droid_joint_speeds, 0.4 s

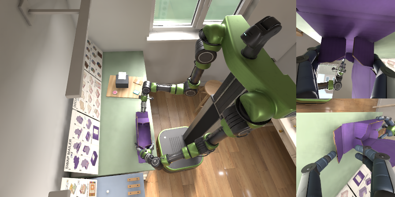R joints 19 -9 93 6 -77 -101, 430 -223 64, 21 68 -70, 1 72 69, 46, tips 0 -32 145, 12 31 147, -12 31 147. L joints 6 -1 67 -107 51 -33, 458 66 39, -10 -80 -59, 99 -11 -2, 119, tips 0 73 145, 12 -63 147, -12 -64 149. Torso joints 776. Base. Camera 591 453 1387, -15 -51 -85, -98 18 6

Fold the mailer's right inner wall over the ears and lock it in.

[-0.69, -0.06, -0.03, -0.70, 0.12, 0.85, 0.63, 0.000, 0.000, 0.000, 0.000, 0.000, 0.000, 0.000, 0.000, 0.000, 0.00, 0.00, 0.00, 0.00, 0.00, 0.00, 0.18, 0.000, 0.000, 0.000, 0.000, 0.000, 0.000, 0.000, 0.000, 0.000, 0.000, 0.000, 0.000, 0.000]
